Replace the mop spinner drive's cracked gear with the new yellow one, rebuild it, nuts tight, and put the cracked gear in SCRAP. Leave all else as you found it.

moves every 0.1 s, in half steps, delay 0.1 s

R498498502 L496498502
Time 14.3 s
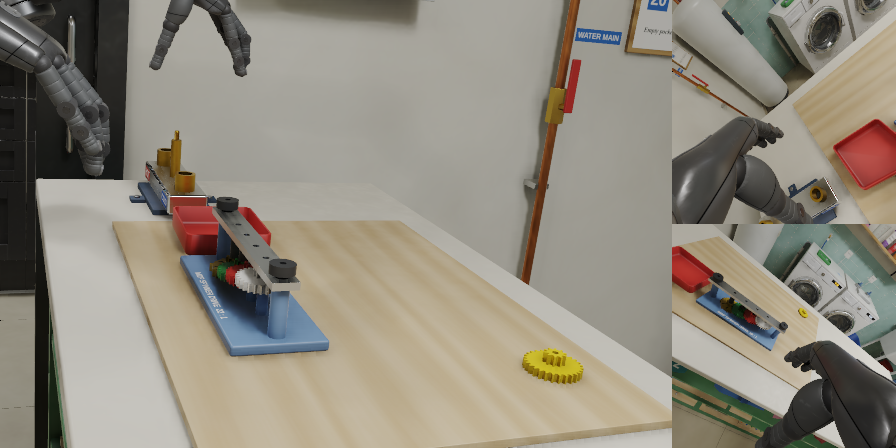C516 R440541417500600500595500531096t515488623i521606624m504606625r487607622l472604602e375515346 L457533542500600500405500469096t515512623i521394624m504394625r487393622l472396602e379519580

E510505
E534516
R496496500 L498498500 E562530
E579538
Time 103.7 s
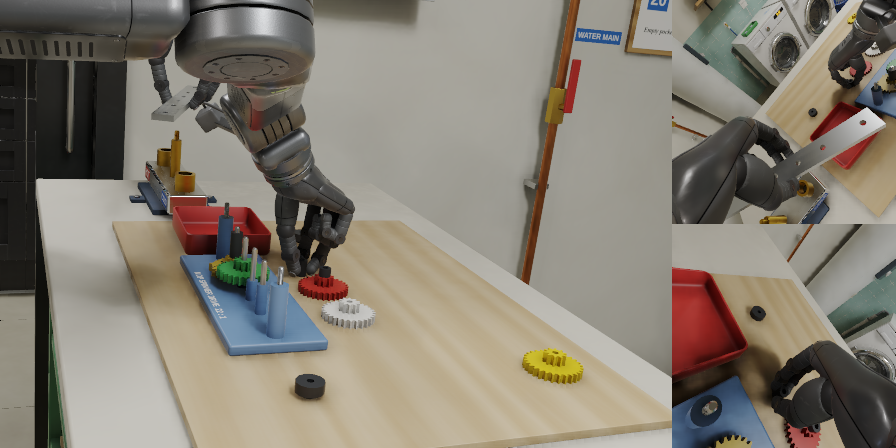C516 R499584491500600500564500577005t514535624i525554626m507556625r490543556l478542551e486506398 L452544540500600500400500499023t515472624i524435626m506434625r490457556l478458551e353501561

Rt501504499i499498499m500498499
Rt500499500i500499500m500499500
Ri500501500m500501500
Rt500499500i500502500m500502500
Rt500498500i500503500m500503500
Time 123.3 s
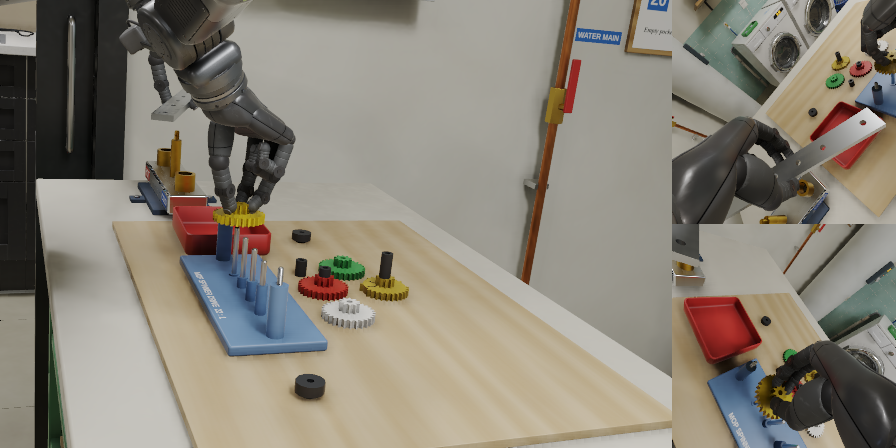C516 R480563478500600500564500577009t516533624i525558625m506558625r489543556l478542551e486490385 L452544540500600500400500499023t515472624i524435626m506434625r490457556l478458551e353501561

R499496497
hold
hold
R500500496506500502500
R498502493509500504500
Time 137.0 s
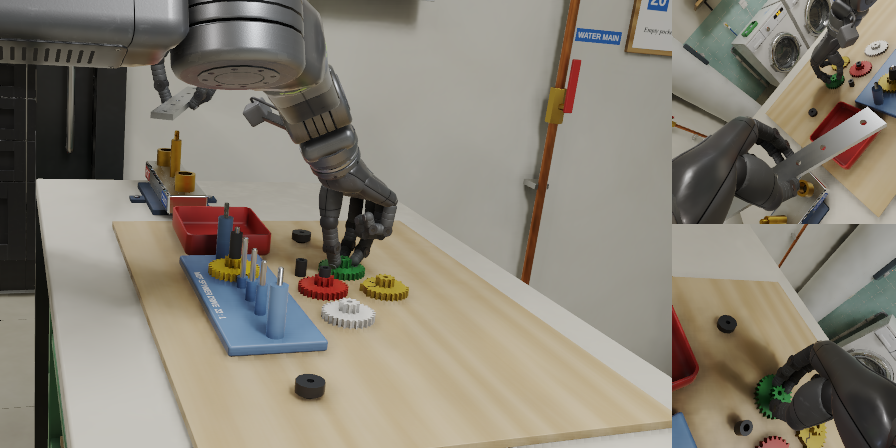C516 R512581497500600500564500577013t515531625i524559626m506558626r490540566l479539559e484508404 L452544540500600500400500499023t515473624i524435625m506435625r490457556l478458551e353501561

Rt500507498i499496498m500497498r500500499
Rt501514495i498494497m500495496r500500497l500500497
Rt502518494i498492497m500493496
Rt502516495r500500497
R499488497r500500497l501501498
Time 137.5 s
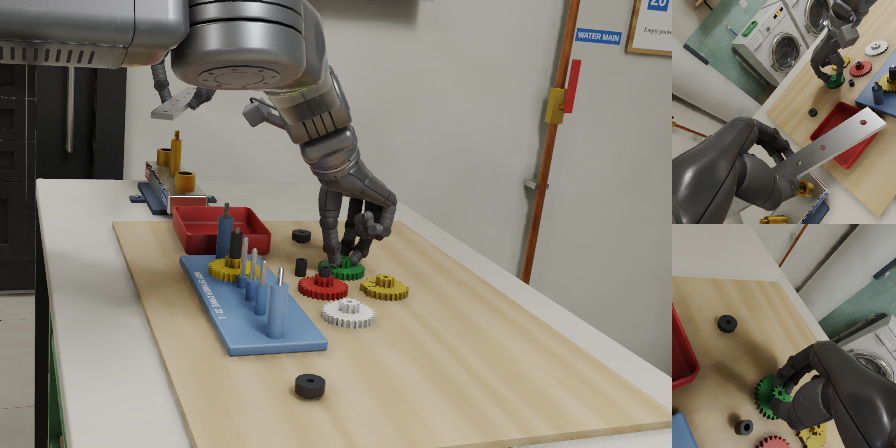C516 R512582497500600500564500577010t515533624i524558625m506557625r490540564l479540557e484508404 L452544540500600500400500499023t515473624i524435625m506435625r490457556l478458551e353501561

R499468497l501501498e499478502
R499442497r500500497l501501498e500464496
R496422494e500456489
R484416485t501515495r500501497l500500498e501450481
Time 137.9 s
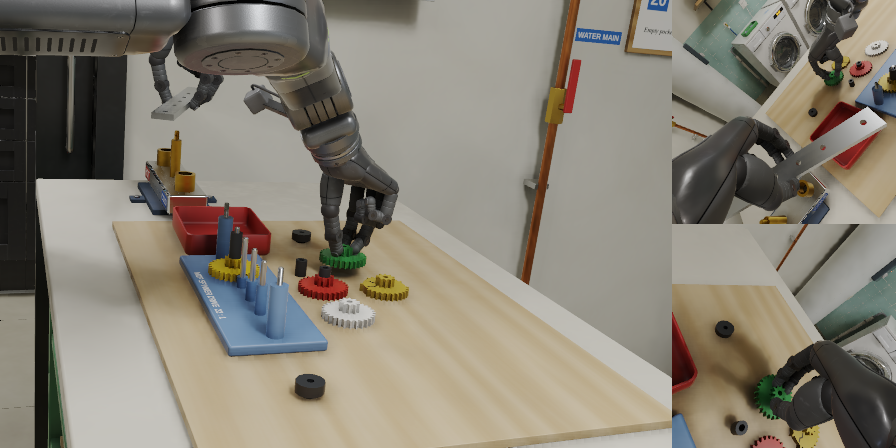C516 R512576497500600500564500577010t515533624i524558625m506557625r490540561l479541555e484504403 L452544540500600500400500499023t515473624i524435625m506435625r490457556l478458551e353501561

R472416472500502500500e502442467
R454432452e503444448
R438456433500504500500m499493497r500501498l500501498e504452439
R425478422500504500500e502458432
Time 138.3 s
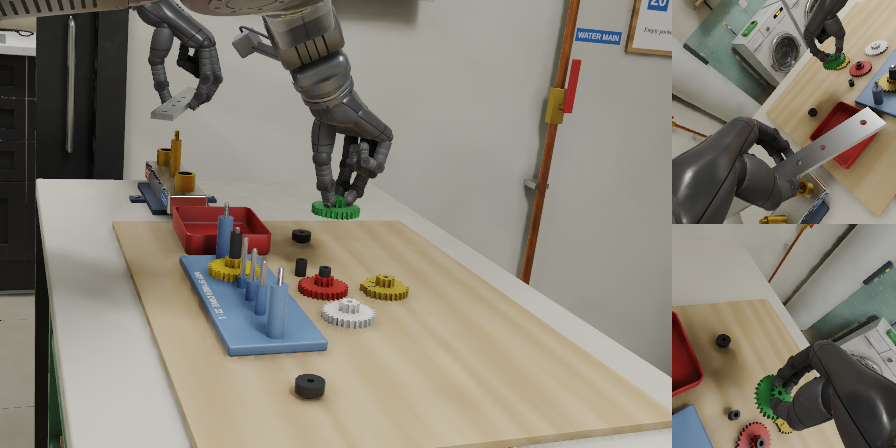C516 R507560492501600500565500576009t515533624i524558625m506557625r490541558l479541553e485493396 L452544540500600500400500499023t515473624i524435625m506435625r490457556l478458551e353501561

R422492419499504502500
R426502425499504502500r499501499
R432508431499504502500
R449516448
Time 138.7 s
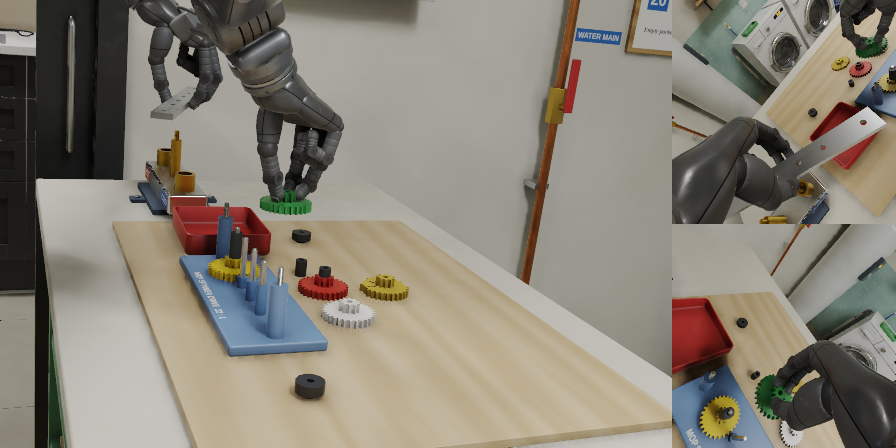C516 R492558476501600500567500574009t515533624i523558625m505557625r490542556l478542551e485487382 L452544540500600500400500499023t515473624i524435625m506435625r490457556l478458551e353501561

R468524466499502502500e501502487
R483524483e501508503
R494512493e501504503
hold
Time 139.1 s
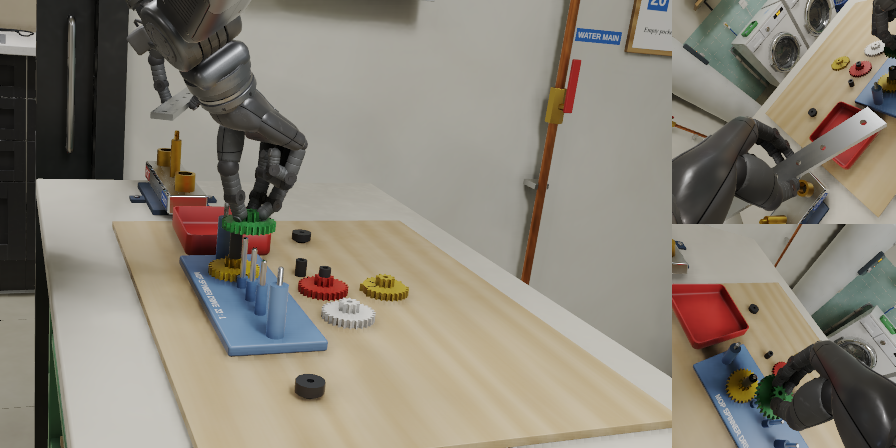C516 R484562469500600500568500573009t515533624i523558625m505557625r490542556l478542551e485487378 L452544540500600500400500499023t515473624i524435625m506435625r490457556l478458551e353501561

hold
hold
R498502495503498499500
R498504495504494500500
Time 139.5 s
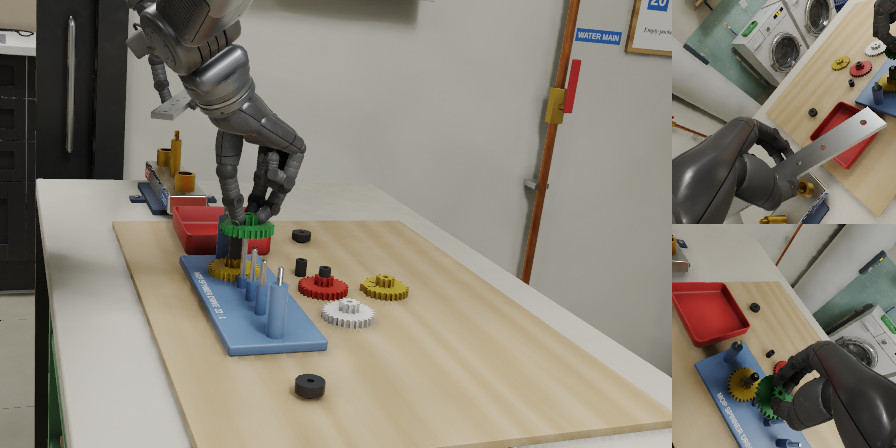C516 R484563469500600500568500573009t515533624i523558625m505557625r490542556l478542551e485487378 L452544540500600500400500499023t515473624i524435625m506435625r490457556l478458551e353501561

R498506495
R499508497
R498510499
R498510499
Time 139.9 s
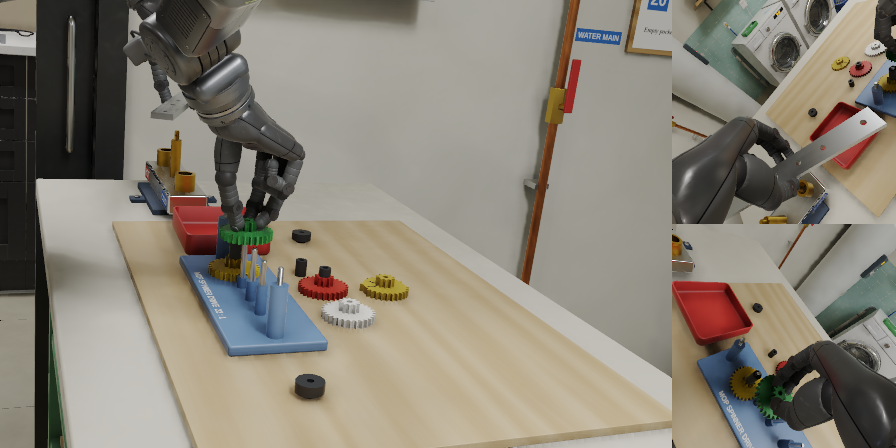C516 R484564468500600501566499575009t515533624i523558625m505557625r490542556l478542551e486489376 L452544540500600500400500499023t515473624i524435625m506435625r490457556l478458551e353501561

hold
hold
hold
R500510496
R499526497
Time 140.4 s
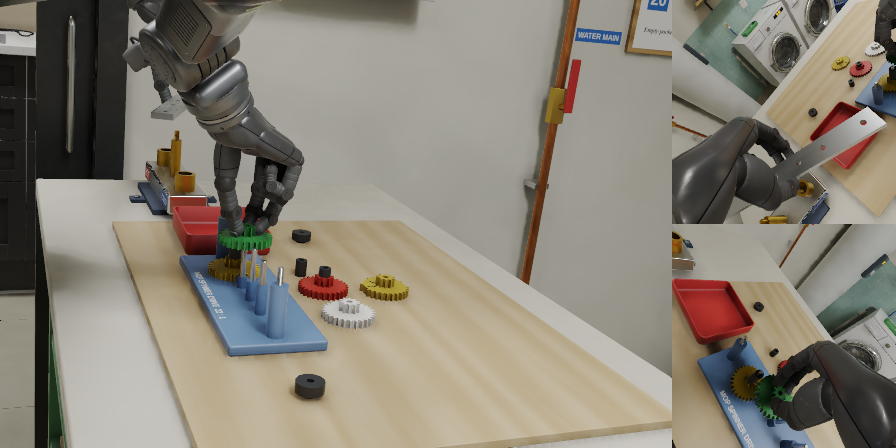C516 R484566469500600501566499575009t515533624i523558625m505557625r490542556l478542551e486490377 L452544540500600500400500499023t515473624i524435625m506435625r490457556l478458551e353501561

R499538497
R499540497
R499532497
R499520497e502510507
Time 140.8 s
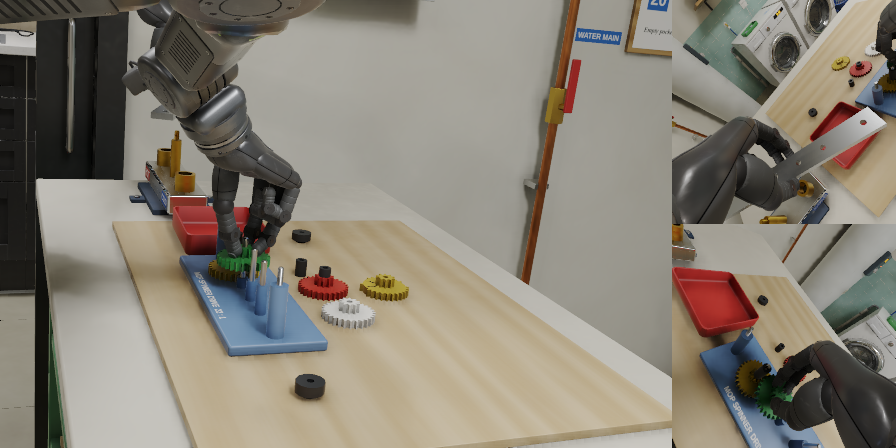C516 R484573468500600501566499575009t515533624i523558625m505557625r490542556l478542551e487495378 L452544540500600500400500499023t515473624i524435625m506435625r490457556l478458551e353501561

R501508498
hold
hold
hold
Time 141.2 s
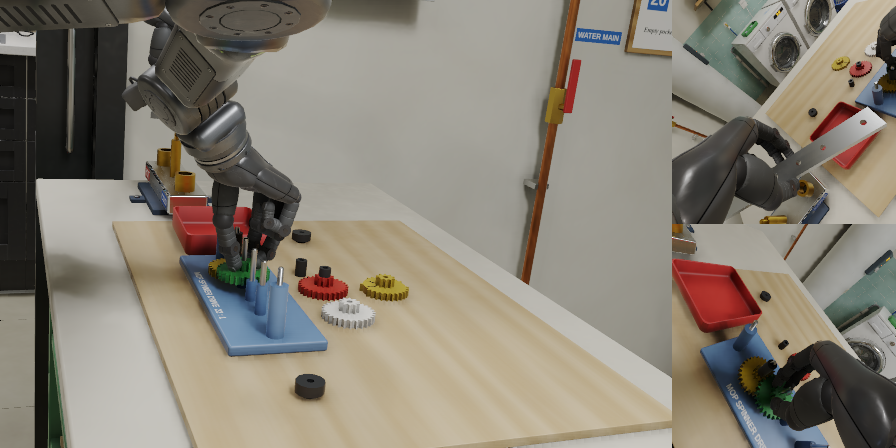C516 R484576469500600501566499575009t515533624i523558625m505557625r490542556l478542551e488497378 L452544540500600500400500499023t515473624i524435625m506435625r490457556l478458551e353501561

Rt500507498i499496499m500497499
Rt499500500i500499500m500499500
Rt500499500i500501500m500501500
Rt500499500i500502500m500502500
Rt500498500i500503500m500503500
R499496497t500497500i500503500m500503500
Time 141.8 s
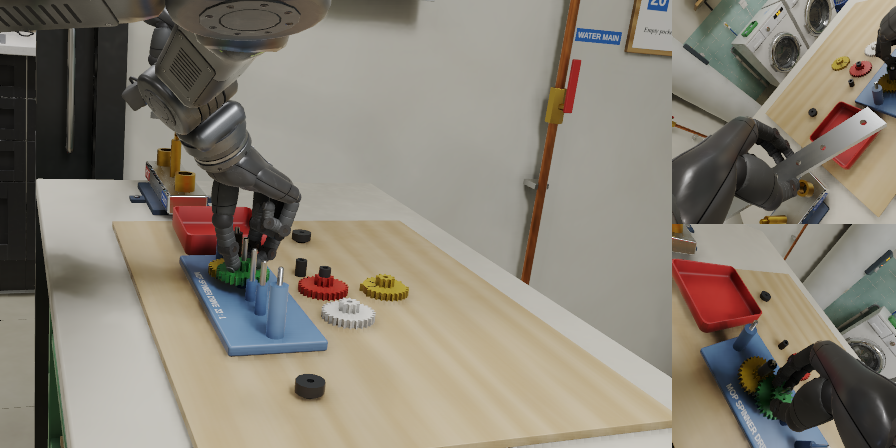C516 R484576469500600501566499575013t515531624i524560626m505559625r490542556l478542551e488497378 L452544540500600500400500499023t515473624i524435625m506435625r490457556l478458551e353501561

R499484497t500491500i500511500m500510500r500500503l500498502
R499466497t501489500i500513500m500512500r500499504l501497503
R500442500t500493500i500509500m501510500r501497504l501498505
R504428506r500499505e490450494
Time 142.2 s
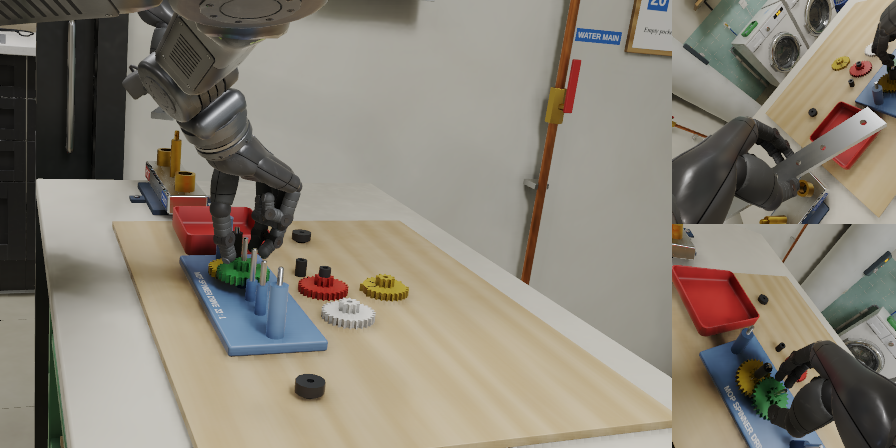C516 R484571468500600501566499575033t515522624i524571626m505570625r490542559l478539553e487495378 L452544540500600500400500499023t515473624i524435625m506435625r490457556l478458551e353501561

R519434529500498500500r500500504l500500502
R536454552r500500504l500500502
R548478570498498499500r500500502
R553498574498498499500r500500502l501500502
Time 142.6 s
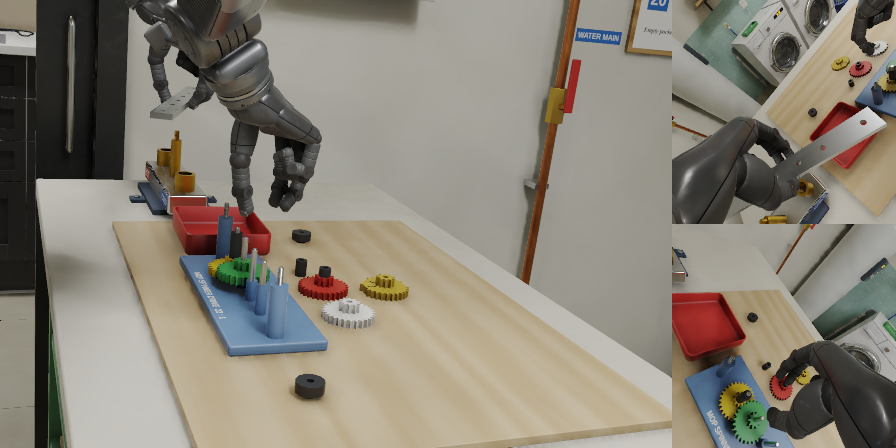C516 R489560476500600501565499576037t515521624i524572626m506573625r490540564l478539557e485487380 L452544540500600500400500499023t515473624i524435625m506435625r490457556l478458551e353501561

R549520568498496499500e497522565
R542534557l500500502
R526540533
R510538512l500500501
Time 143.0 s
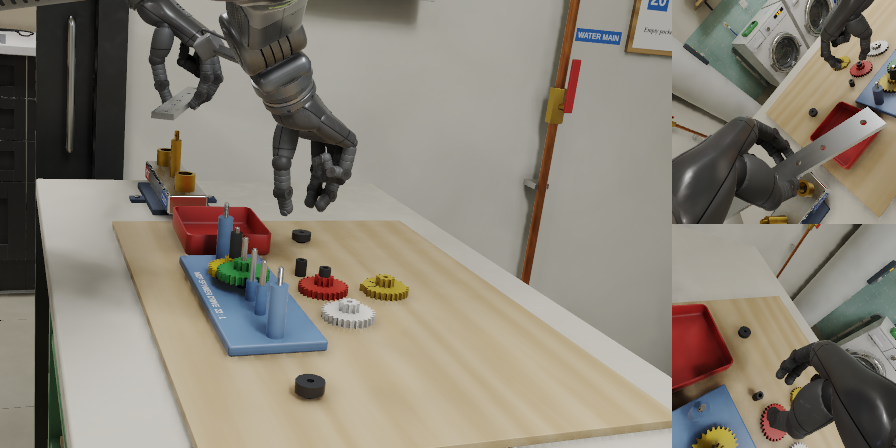C516 R499565490500600499564501577037t515521624i524572626m506573625r490541566l479539559e485491394 L452544540500600500400500499023t515473624i524435625m506435625r490457556l478458551e353500561

R503522499
hold
R499498497
hold
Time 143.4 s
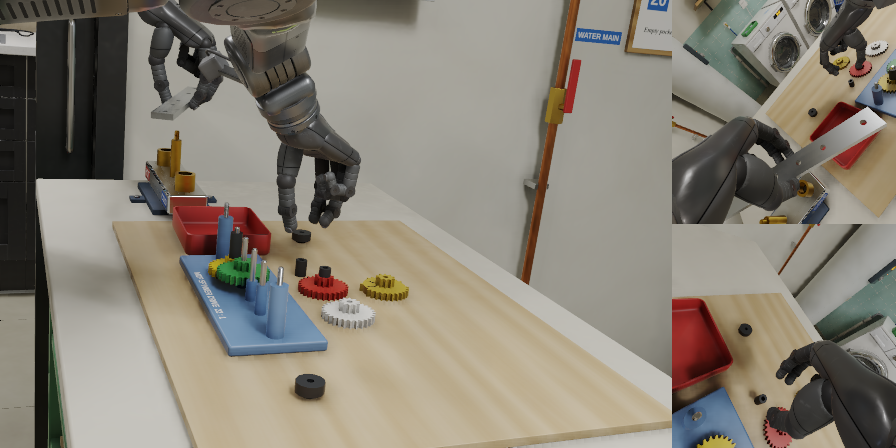C516 R499569491500600500564500577037t515521624i524572626m506573625r490541566l479539560e485496396 L452544540500600500400500499023t515473624i524435625m506435625r490457556l478458551e353500561

hold
R499516497t500505500i500494500m500495500
R500536496
R498554495i500494500m500495500e502530511
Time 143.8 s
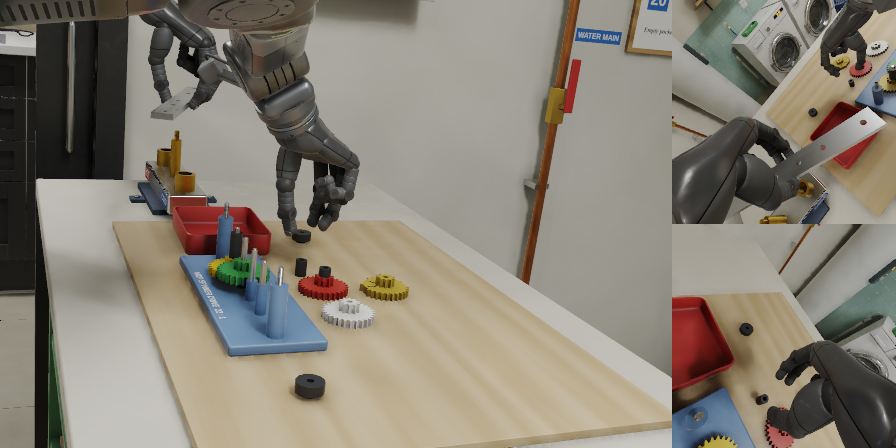C516 R499571491500600500564500577032t515523624i524570626m506570625r490541566l479539560e485496396 L452544540500600500400500499023t515473624i524435625m506435625r490457556l478458551e353500561

R499558497t500504500i500494500m500495500e501530509
R499550497t500504500i500494500m500495500e500528511
R499530497t500504500i500493500m500495500
R497514497t500504500i500493499m500495500
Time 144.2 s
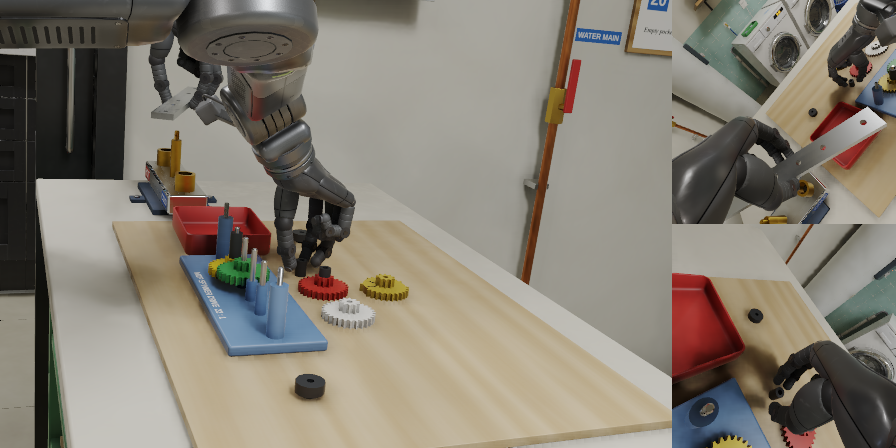C516 R499582491500600500564500577020t515528624i524562626m506564625r490541566l479539560e485503398 L452544540500600500400500499023t515473624i524435625m506435625r490457556l478458551e353501561

Rt500504500i500493499m500495500
Rt500504500i500494500m500495500
Rt500504500i500496500m500495500
Rt500504500i500495500m500495500
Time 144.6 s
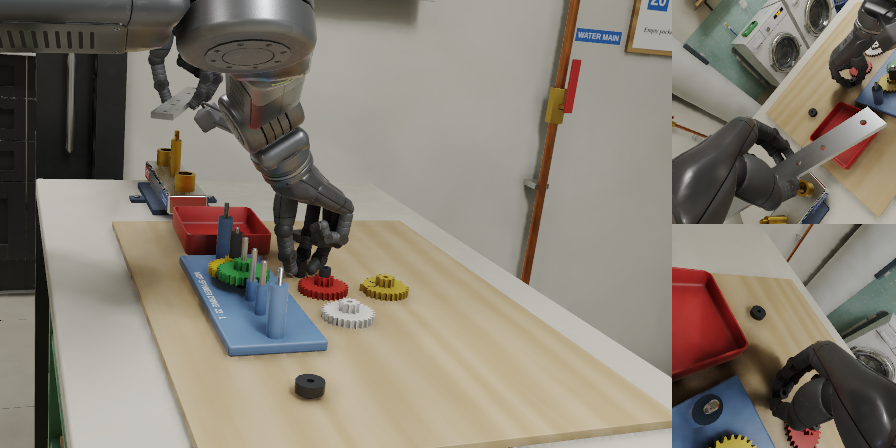C516 R499583491500600500564500577009t515532624i524554626m506558625r490541566l479539560e485504398 L452544540500600500400500499023t515473624i524435625m506435625r490457556l478458551e353501561

Rt500501500i500497500m500499500
Rt500505499i499497499m500498499
Rt501510497i498496498m499496497r500500497l501501498
Rt501513496i498496498m499495497
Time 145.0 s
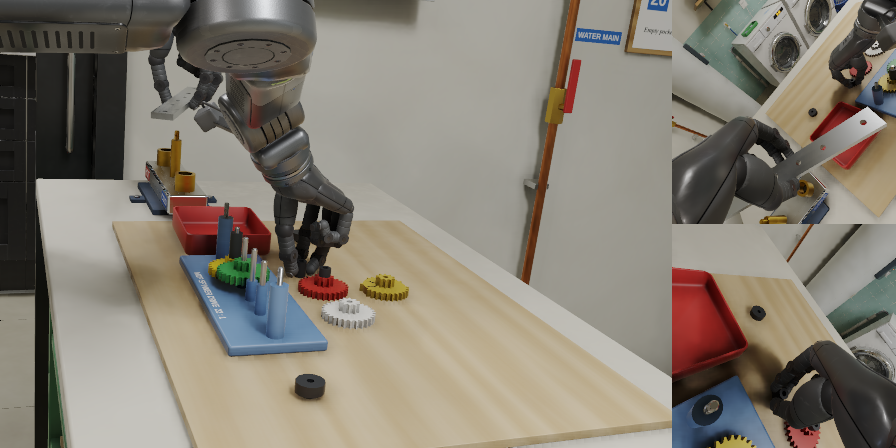C516 R499583491500600500564500577006t515533625i524552626m506557626r490541566l479539560e485504398 L452544540500600500400500499023t515473624i524435625m506435625r490457556l478458551e353501561

R499488497t501508497i499497498m500497498r500500497l501500497
R499468497t501507498r500500497l500500498
R500444496m500496498l500500498
R500426496r500500497l500500498
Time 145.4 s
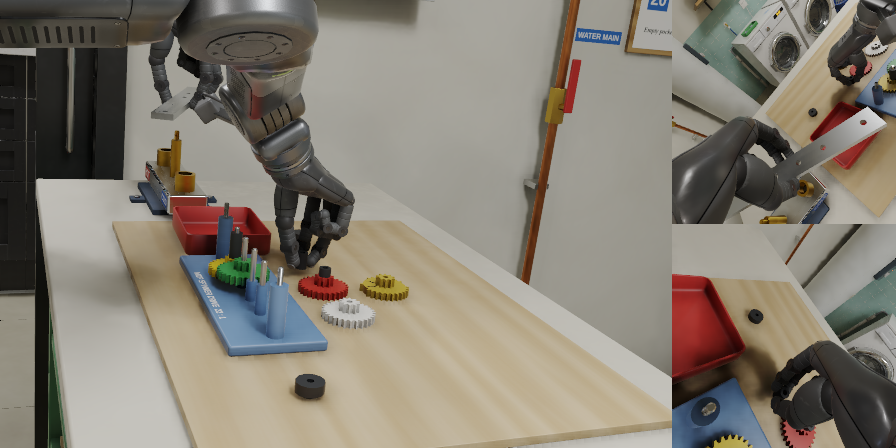C516 R499579491500600500564500577005t515534624i524553625m506557625r490541562l479540556e485502398 L452544540500600500400500499023t515473624i524435625m506435625r490457556l478458551e353501561

R492418488e496448481 Le500502500
R482416474r500501497l501501498e495444473
R467432453e497450456
R450456429r500501498l500501498e500460438
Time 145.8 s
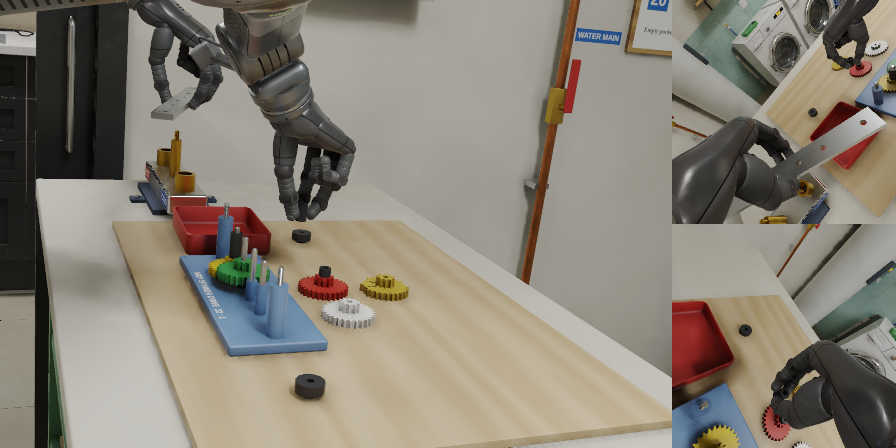C516 R497563487500600500564500577005t515534624i524552625m506556625r490541559l479540554e485493393 L452544540500600500400500499023t515473624i524435625m506435625r490457556l478458551e353501561

R443482420t500509497i499496499r500501498l500500498e501474436
R446500424t501510497i499495499m500495498l500501498e501484442
R458516441i499495498
R473524464r499501499l500501499
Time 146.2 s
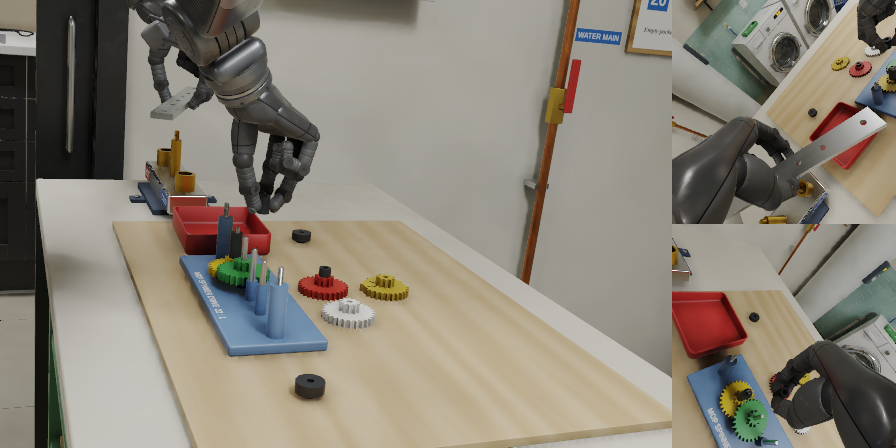C516 R486561472501600500564499577005t515535624i524553626m506557625r490542557l479541552e485486380 L452544540500600500400500499023t515473624i524435625m506435625r490457556l478458551e353501561

R486524482
R495514492t500508498i499496499
Rt500506498i499497499m500496498
hold
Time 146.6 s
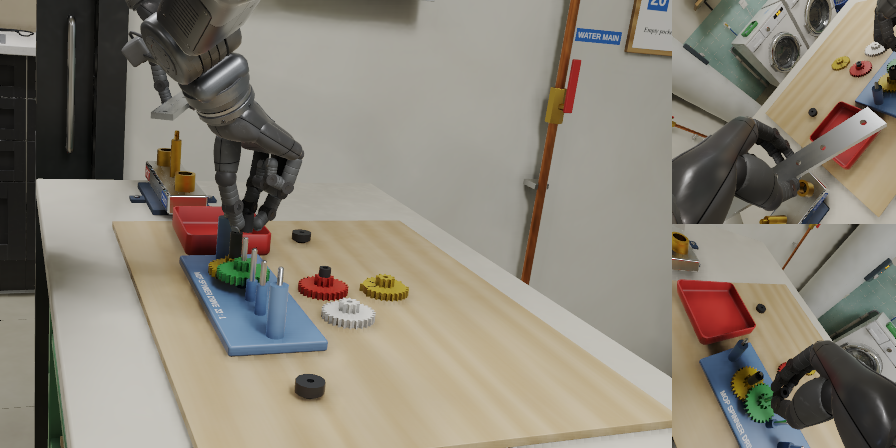C516 R483564469500600500564500577005t515535624i524552625m506557625r490543556l478542551e486488377 L452544540500600500400500499023t515473624i524435625m506435625r490457556l478458551e353501561

Lt504480494m499510496
hold
R499500497502500501500
R500504496
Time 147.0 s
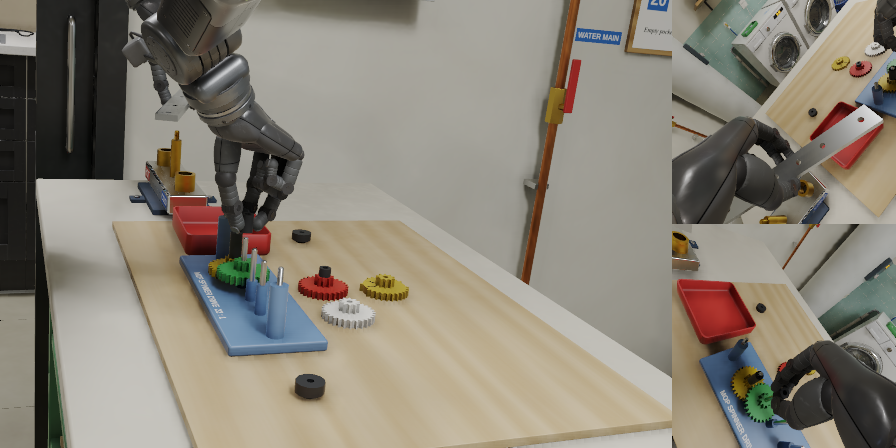C516 R483564469500600500564500577005t515534624i524552625m506556625r490543556l478542551e486488377 L452544540500600500400500499022t517473624i524435626m506436625r490457556l478458551e353501561

R498506495502500501500 Lt501479494m500508497
R499508497
R499510497t501508498
R499510497
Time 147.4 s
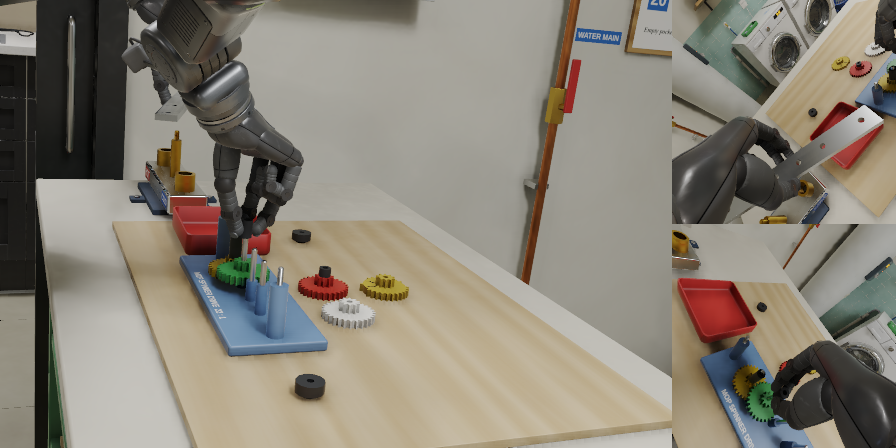C516 R483566469500600501564500577005t515534624i524552625m506556625r490543556l478542551e486490377 L452544540500600500400500499023t516473625i524436625m506436625r490457556l478458551e353501561

hold
Ri499496499
R499498497
hold
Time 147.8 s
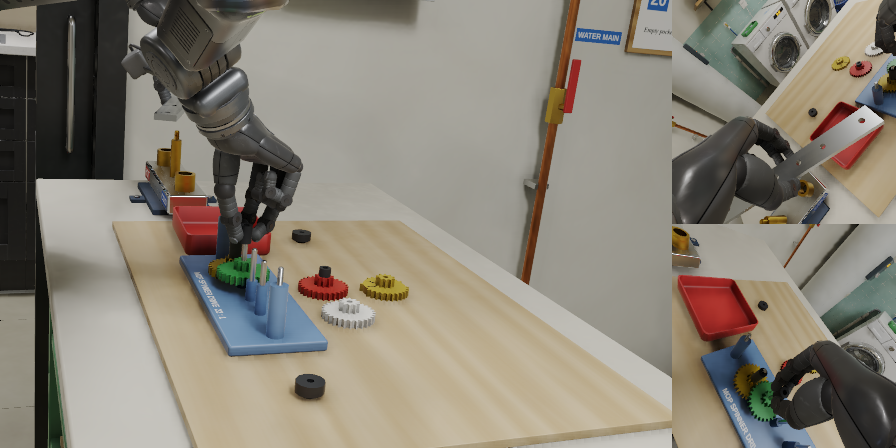C516 R483568469500600501564500577005t515535624i524553625m506557625r490543556l478542551e486491377 L452544540500600500400500499023t516473625i524436625m506435625r490457556l478458551e353501561

hold
R499512497
R499522497
R499524497 Lt501479494i499512496
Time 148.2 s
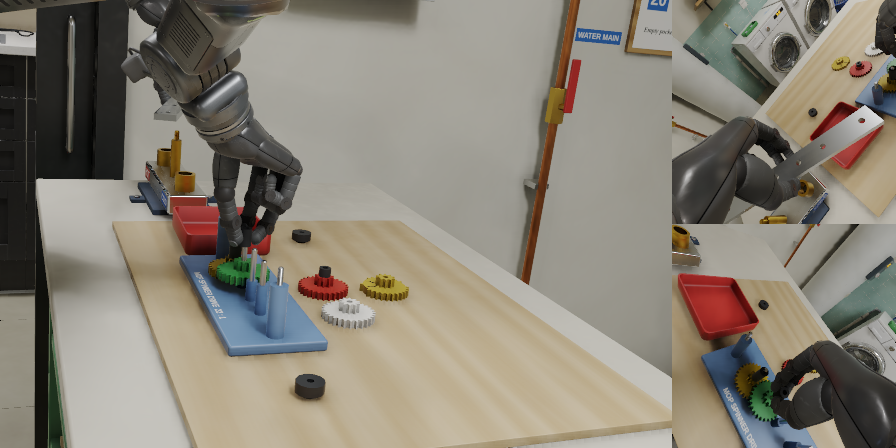C516 R483569469500600501564500577005t515535624i524552626m506557625r490543556l478542551e487492377 L452544540500600500400500499023t516473625i524436625m506435625r490457556l478458551e353501561

R499518497
R499510497
hold
hold
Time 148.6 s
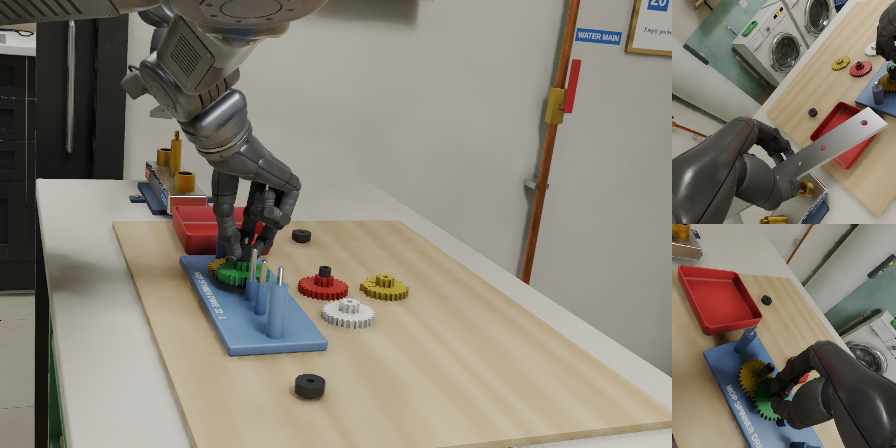C516 R483573469500600501564500577005t515535624i524552626m506557625r490543556l478542551e487495378 L452544540500600500400500499023t515473625i525436625m506435625r490457556l478458551e353501561

Rt500506498i499497499m500497499
Rt500502500i500499500m500499500
Rt500499500i500501500m500501500
Rt500499500i500501500m500501500
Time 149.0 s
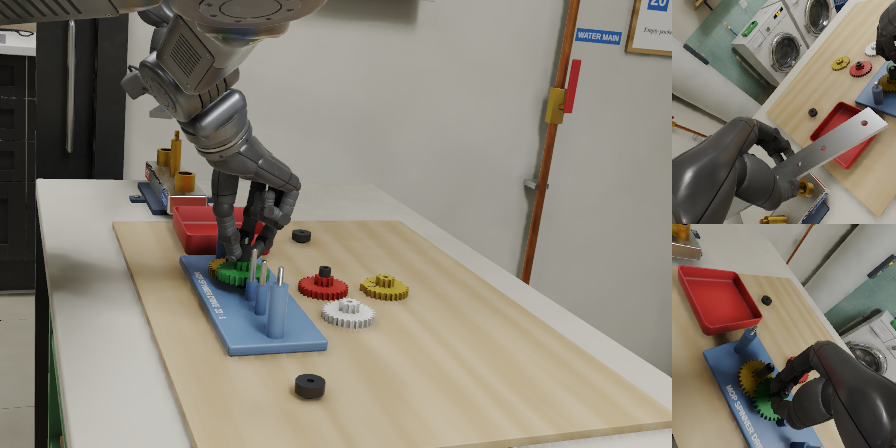C516 R483573469500600501564500577006t515534624i524553626m507557625r490543556l478542551e487495378 L452544540500600500400500499023t515473625i525436625m506435625r490457556l478458551e353501561

Rt500498500i500502500m500502500
R499496497t500498500i500503500m500503500
R499480497t500494500i500508500m500506500r500499501l500499501e497480497
R503460499t500489500i500516500m500511500r500497503e493466495
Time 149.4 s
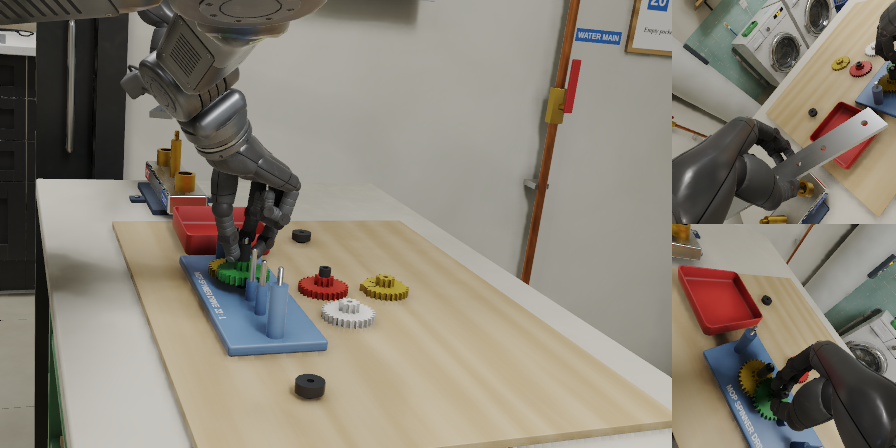C516 R483572469500600501564500577011t515531624i524555626m507560625r490543556l478542551e487495378 L452544540500600500400500499023t515473625i525436625m506435625r490457556l478458551e353501561

R517440506t500485500i500519500m500514500r500498506l501498505e491462495
R534436513t500490500r500499504l501499503e490462498
R561450525t500496500r500500503l501498504e493472508
R583478534r500500502l501498503
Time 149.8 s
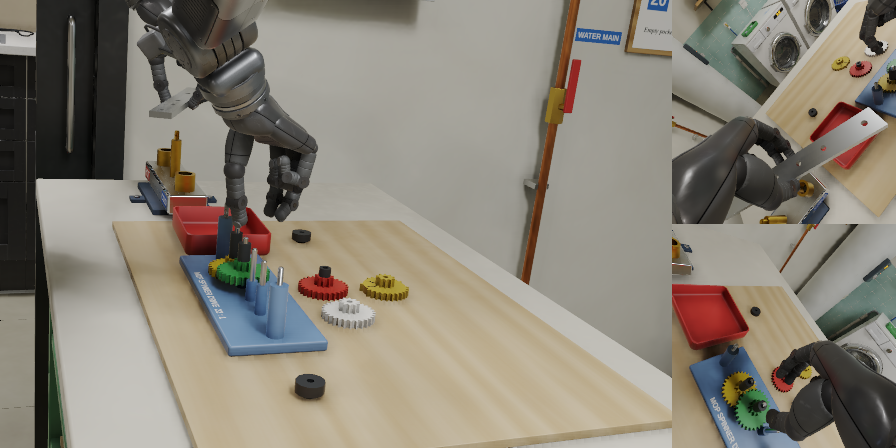C516 R488561471500600501564499577041t515518624i524574626m507574625r490540561l479540555e486488377 L452544540500600500400500499023t515473625i525436625m506435625r490457556l478458551e353501561

R589512536498500499500
R578532532r500500502l500500502
R550544519r500500502
R521540506r500500502
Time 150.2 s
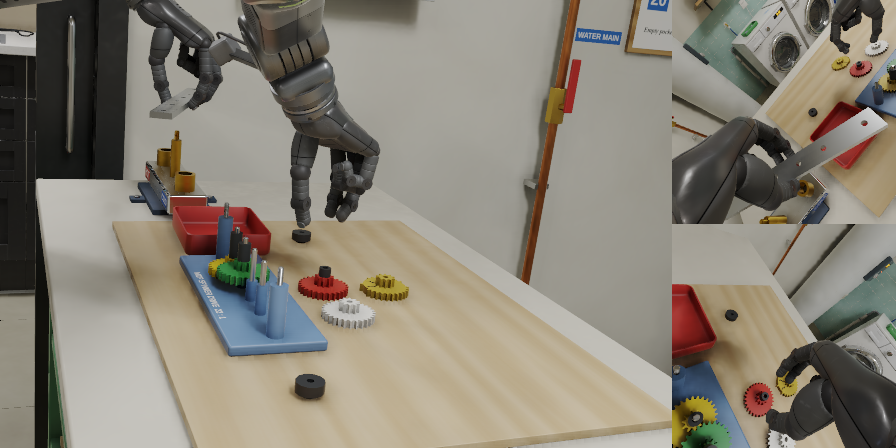C516 R505564478500600500564501577042t515518624i524575626m507575625r490540564l479538558e486490383 L452544540500600500400500499023t515473625i525436625m506435625r490457556l478458551e353501561

R503526499r500500502l500501501
Re499500508
hold
hold
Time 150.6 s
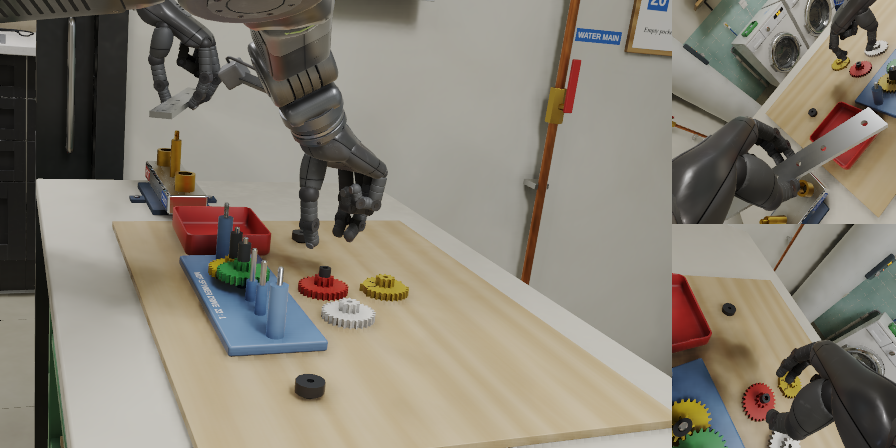C516 R507569479500600500564500577042t515518624i524575626m507575625r490540566l478539559e487494385 L452544540500600500400500499023t515473625i525436625m506435625r490457556l478458551e352501561

hold
R500514496t500505500i500494500m500495500
R500530496
R500546496t500505500i500494500m500495500
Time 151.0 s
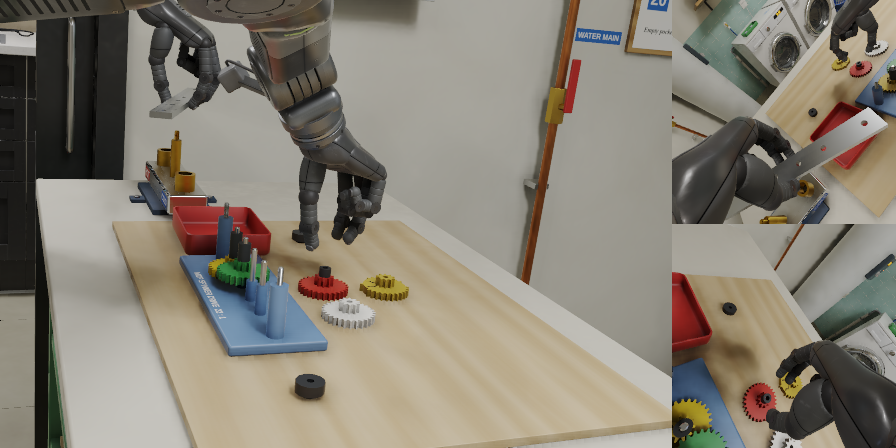C516 R506571479500600500564500577037t515520624i524573626m507573625r490540566l478539559e487494385 L452544540500600500400500499023t515473625i525436625m506435625r490457556l478458551e353501561

R499552497t500504500i500494500m500495500
R497544497t500504500i500494500m500495500
R499528497t500504500i500494500m500495500
R499510497t500504500i500493500m500495500 Lt503478493
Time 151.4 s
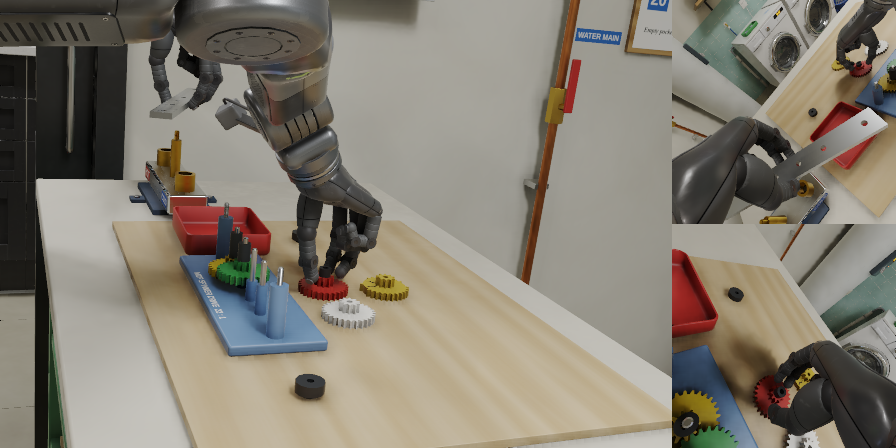C516 R506581479500600500564500577025t515525624i524565626m507566625r490540566l478539559e488501386 L452544540500600500400500499023t515473625i525436625m506435625r490457556l478458551e353501561

R499502497t500505500i500494500m500495500
Rt500505500i500493500m500495500
Rt500505500i500493500m500495500
Rt500505500i499498499m500495500
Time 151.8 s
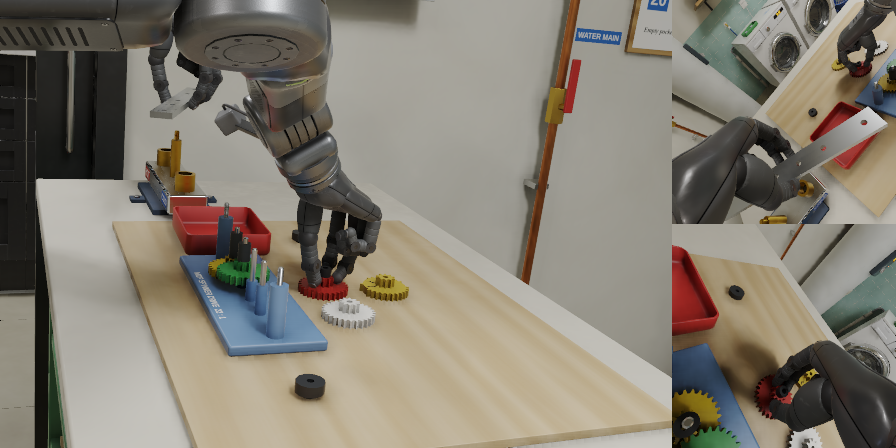C516 R507581479500600500564500577014t515531624i524558626m507560626r490540566l478539559e488502387 L452544540500600500400500499023t516473625i525436625m506435625r490457556l478458551e353501561

Rt500501500i499496499m500499500
Rt501506498i499495498m500498498r500500499
Rt501510497i499492498m499496498r500500497l501500498
Rt501512496i498492497m499495497
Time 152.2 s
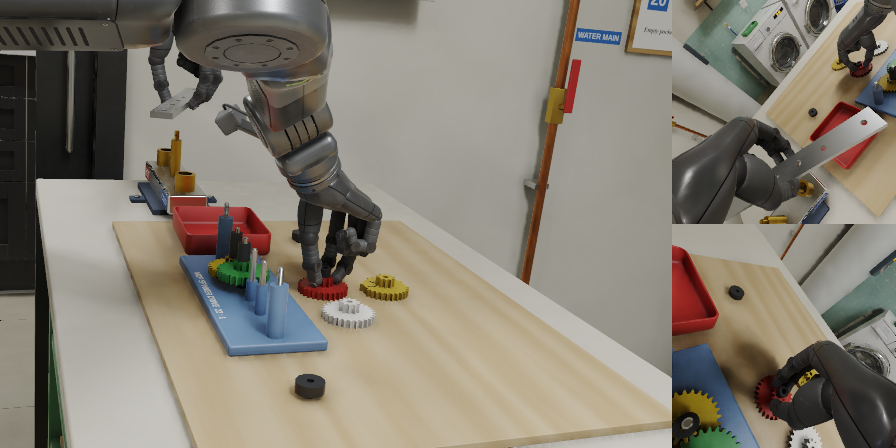C516 R507581479500600500564500577011t515532625i524557626m507559625r490540565l478539559e488502387 L452544540500600500400500499023t516473625i525436625m506435625r490457556l478458551e353501561

Rr500500497l501501497
R499498497t501512496i498492497m500495498r500500497
R499486497l501500498
R499468497r500500497l500500498e497476501
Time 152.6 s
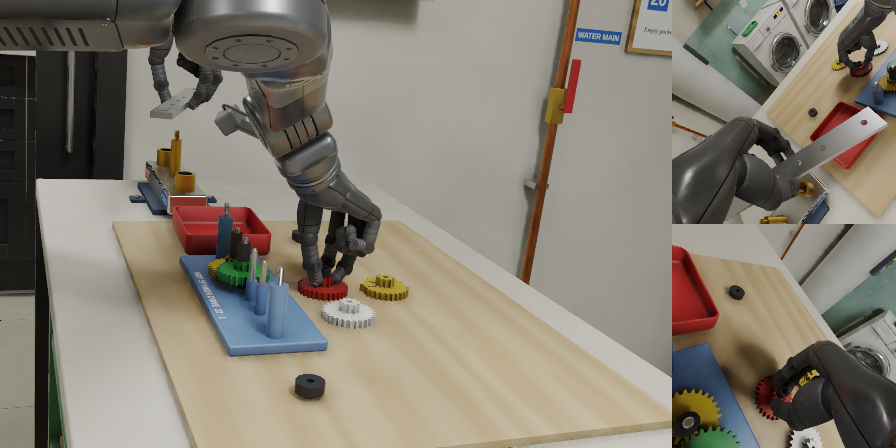C516 R506581479500600500564500577009t514533624i524556626m506558625r490540562l479540556e488502387 L452544540500600500400500499023t516473625i525436625m506435625r490457556l478458551e353501561

R499444497e496462494
R495424496r500501497l500500498e494454489 Le500502500
R488414487500498500500e492448476
R476416474500496500500t502512497r500501498l500501498e491446469
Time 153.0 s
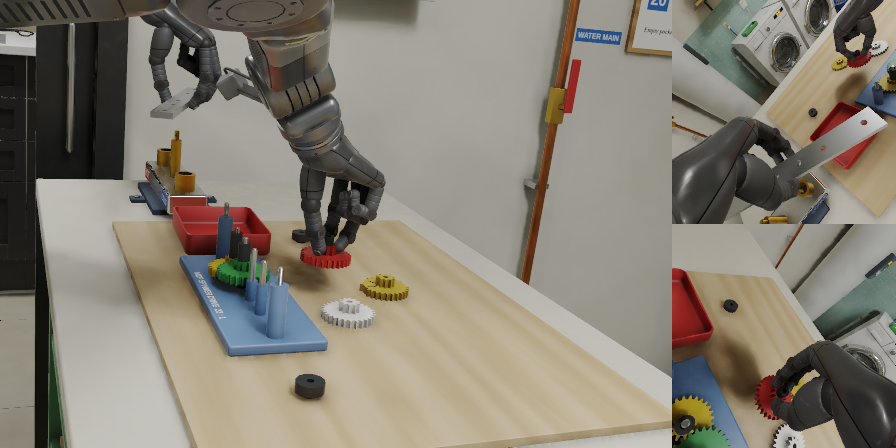C516 R506569478500600500564500577009t514533624i525556626m506558625r490540559l479540554e487496385 L452544540500600500400500499023t516473625i525436625m506435625r490457556l478458551e353501561

R459432456500494500500
R441456441500492500500
R432484431500490500500r500501499l500501499
R434500432500492500500
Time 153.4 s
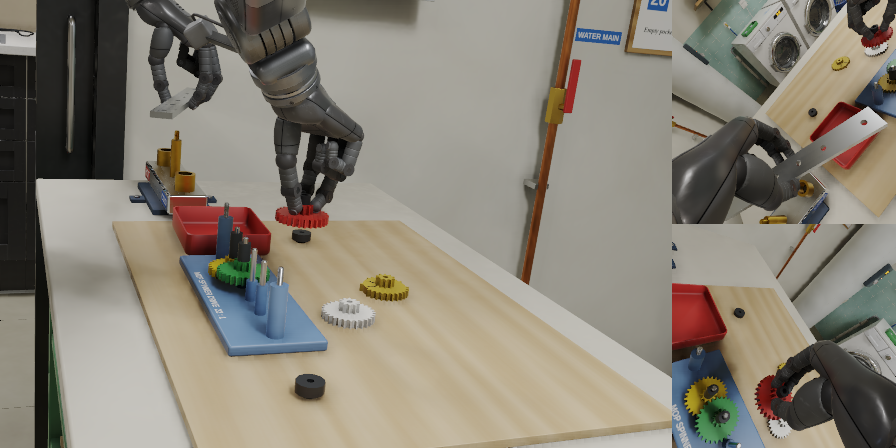C516 R497558469501600500560499580009t514533624i525556626m506558625r490541557l478541552e485486375 L452544540500600500400500499023t516473625i525436625m506435625r490457556l478458551e353501561

R449514448499494502500e496498455
R467524468499496502500r499501499
R484524485
hold
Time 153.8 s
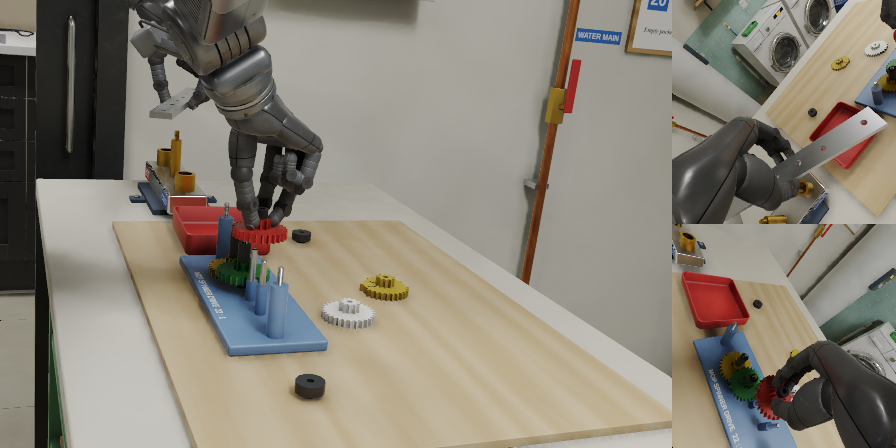C516 R487561460500600500557500582009t514533624i525556626m506558625r490542556l478542551e484486365 L452544540500600500400500499023t516473625i525436625m506435625r490457556l478458551e353501561

hold
hold
hold
R498502495501506498500
R497504497503512497500
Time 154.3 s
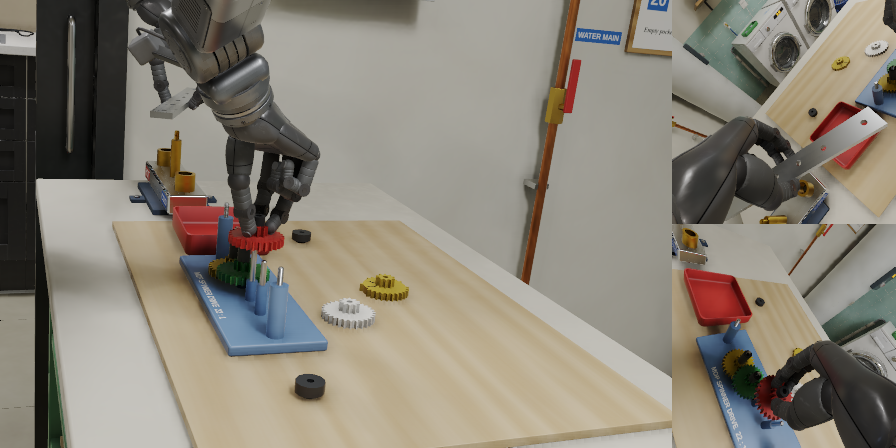C516 R487562460500600500557500582009t514533624i525556626m506558625r489542556l478542551e485487365 L452544540500600500400500499023t516473625i525436625m506435625r490457556l478458551e353501561

R497506497t503512496i498492497r500501500
R499506497
R499508497500502500500
R499510497
